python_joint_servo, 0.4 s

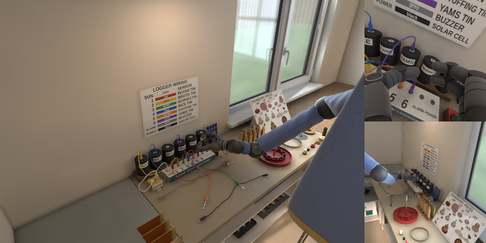R joints 55 37 -103 98 40 -41 132, 899 -67 165, 93 25 -25, 32 -90 30, 22, tips 0 -23 159, 15 22 160, -15 22 160. Torso joints 908. Base. Camera -91 650 937, 76 -45 -46, -52 -85 -3
arm.servo_j([0.956, 0.649, -1.790, 1.703, 0.706, -0.710, 2.310])
arm.gripper.move(0.022)
arm.move_thumb(0.000, -0.023, 0.159)
arm.move_index(0.015, 0.022, 0.160)
arm.move_middle(-0.015, 0.022, 0.160)
torso.move(0.908)
base.move(0.000, 0.000, 0.000)

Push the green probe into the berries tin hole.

arm.servo_j([1.153, 0.703, -1.964, 1.850, 0.451, -0.875, 1.848])
